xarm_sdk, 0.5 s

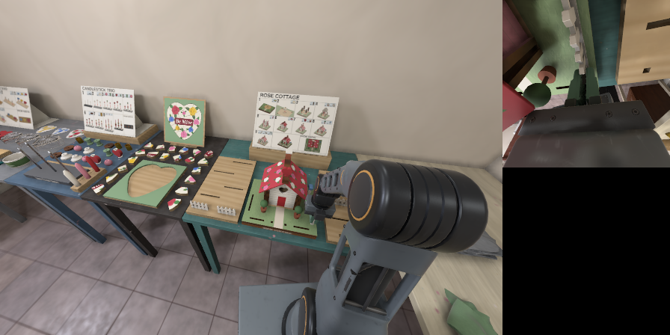R 381 -98 42, 0 0 -100, -26 -97 0, 6. Base. Camera 24 163 630, 75 -3 -66, -4 -100 0
arm.set_servo_cartesian([381.5, -98.4, 41.7, -179.8, -0.2, -15.0])
arm.set_gripper_position(50)
base.move(0.0, 0.0, 0.0)

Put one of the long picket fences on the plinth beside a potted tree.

arm.set_servo_cartesian([381.3, -98.3, 41.3, -179.8, -0.2, -15.0])
arm.set_gripper_position(151)
